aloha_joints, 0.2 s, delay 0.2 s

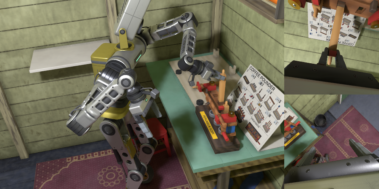R joints 153 98 -110 112 -88 109 -165, 335 -471 422, 42 0 -91, 0 -100 0, 110. L joints 115 4 -112 98 -122 97 -62, 529 37 353, 78 39 -49, -44 90 1, 23. Torso joints 462. Base. Camera 623 -1301 1162, -30 77 -57, 95 32 -7
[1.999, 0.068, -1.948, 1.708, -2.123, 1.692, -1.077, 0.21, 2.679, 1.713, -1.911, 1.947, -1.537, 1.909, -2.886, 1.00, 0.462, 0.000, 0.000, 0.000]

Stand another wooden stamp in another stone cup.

[1.979, 0.057, -1.968, 1.707, -2.145, 1.689, -1.054, 0.00, 2.678, 1.713, -1.912, 1.947, -1.537, 1.909, -2.886, 1.00, 0.462, 0.000, 0.000, 0.000]
